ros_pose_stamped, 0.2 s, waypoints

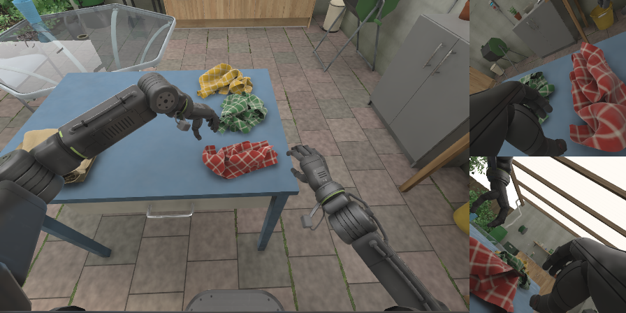R 462 -158 887, 73 30 -61, 57 23 79, 37, tips 12 14 104, 18 64 105, 3 64 105, -11 64 102, -23 65 92. L 563 84 898, 0 0 -100, -64 77 0, 41, tips 13 -13 104, 17 -66 106, 3 -66 105, -10 -66 102, -23 -68 92. Base. Head 0 52. Camera 128 0 1342, 61 0 -79, 0 -100 0
right_pose: {position: {x: 0.4618, y: -0.1581, z: 0.8866}, orientation: {x: 0.503, y: 0.744, z: 0.365, w: 0.245}}
right_gripper: {position: 0.0375}
right_thumb: {thumb_x: 0.0123, thumb_y: 0.0142, thumb_z: 0.1044}
right_index: {index_x: 0.0176, index_y: 0.0640, index_z: 0.1053}
right_middle: {middle_x: 0.0034, middle_y: 0.0644, middle_z: 0.1050}
right_ring: {ring_x: -0.0107, ring_y: 0.0645, ring_z: 0.1022}
right_little: {little_x: -0.0233, little_y: 0.0654, little_z: 0.0915}
left_pose: {position: {x: 0.5633, y: 0.0843, z: 0.8976}, orientation: {x: -0.342, y: 0.940, z: 0.000, w: 0.002}}
left_gripper: {position: 0.0408}
left_thumb: {thumb_x: 0.0128, thumb_y: -0.0127, thumb_z: 0.1044}
left_index: {index_x: 0.0175, index_y: -0.0662, index_z: 0.1055}
left_middle: {middle_x: 0.0033, middle_y: -0.0659, middle_z: 0.1053}
left_ring: {ring_x: -0.0105, ring_y: -0.0662, ring_z: 0.1021}
left_little: {little_x: -0.0232, little_y: -0.0682, little_z: 0.0919}
base: {forward: 0.0000, left: 0.0000, turn_left: 0.000}
head: {pan: 0.001, tilt: 0.908}

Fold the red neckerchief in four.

right_pose: {position: {x: 0.4667, y: -0.1565, z: 0.8841}, orientation: {x: 0.481, y: 0.755, z: 0.376, w: 0.239}}
right_gripper: {position: 0.0295}
right_thumb: {thumb_x: 0.0123, thumb_y: 0.0188, thumb_z: 0.1044}
right_index: {index_x: 0.0176, index_y: 0.0603, index_z: 0.1053}
right_middle: {middle_x: 0.0034, middle_y: 0.0606, middle_z: 0.1050}
right_ring: {ring_x: -0.0107, ring_y: 0.0607, ring_z: 0.1022}
right_little: {little_x: -0.0233, little_y: 0.0617, little_z: 0.0915}
left_pose: {position: {x: 0.5638, y: 0.0832, z: 0.8938}, orientation: {x: -0.380, y: 0.925, z: 0.001, w: 0.001}}
left_gripper: {position: 0.0314}
left_thumb: {thumb_x: 0.0127, thumb_y: -0.0173, thumb_z: 0.1044}
left_index: {index_x: 0.0175, index_y: -0.0606, index_z: 0.1055}
left_middle: {middle_x: 0.0033, middle_y: -0.0608, middle_z: 0.1054}
left_ring: {ring_x: -0.0105, ring_y: -0.0611, ring_z: 0.1021}
left_little: {little_x: -0.0232, little_y: -0.0641, little_z: 0.0919}
base: {forward: 0.0000, left: 0.0002, turn_left: 0.000}
